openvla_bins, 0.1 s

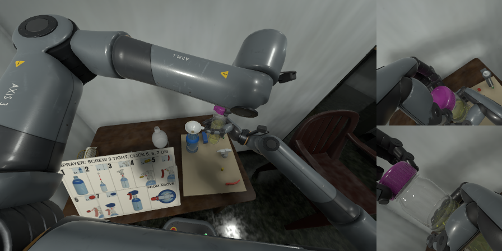R 75 -2 511, -100 7 -5, -8 -72 69, 12, tips 17 17 122, 24 53 125, 6 39 120, -12 44 119. L 120 -64 433, 1 66 75, 20 74 -65, 38, tips 17 -18 123, 26 -73 125, 6 -72 124, -14 -43 56. Base. Head 6 49. Camera 681, 0 -66 -75

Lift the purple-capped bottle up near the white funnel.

128 128 128 128 128 128 0 128 128 128 128 128 128 128 128 128 128 128 128 128 128 127 128 128 128 62 128 128 128 128 128 128 128 128 128 128 128 128 128 128 128 128 128
